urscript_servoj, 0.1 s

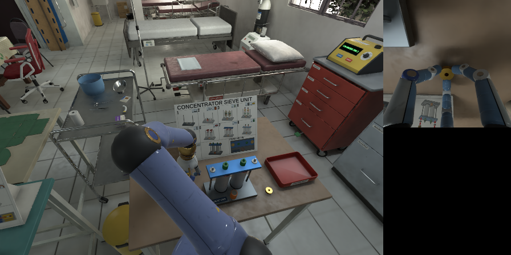R joints 132 -51 127 116 59 46 -101, 466 48 23, -1 0 -100, 50 87 0, 24, tips 0 -21 146, 17 9 145, -17 9 145. Torso joints 581. Base. Camera 21 133 760, 71 -16 -69, -23 -97 0
servoj([2.2967, -0.8861, 2.2185, 2.0282, 1.0361, 0.8027, -1.7707])
rq_move(212)
set_thumb([0.000, -0.021, 0.146])
set_index([0.017, 0.009, 0.145])
set_middle([-0.017, 0.009, 0.145])
set_torso([0.581])
set_base([0.000, 0.000, 0.0000])

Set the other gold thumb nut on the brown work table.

servoj([2.2890, -0.9035, 2.2058, 2.0296, 1.0618, 0.8109, -1.7897])
rq_move(238)
set_thumb([0.000, -0.010, 0.142])
set_index([0.007, 0.001, 0.139])
set_middle([-0.007, 0.002, 0.140])
set_base([0.000, 0.000, 0.0001])
